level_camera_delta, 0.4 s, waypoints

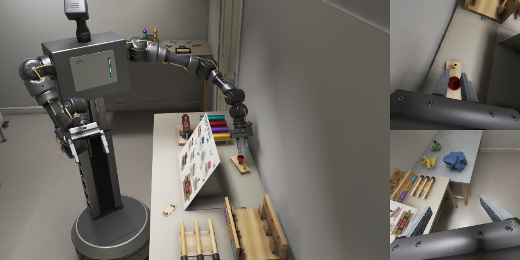R -394 771 1060, 38 68 -63, -86 0 -51, 106. L 252 1006 1419, 11 82 -56, -98 -1 -21, 24. Base. Camera 1968, 0 53 85, 100 0 0

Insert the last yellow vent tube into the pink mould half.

R500500501 L507556462500500499500 B500500500
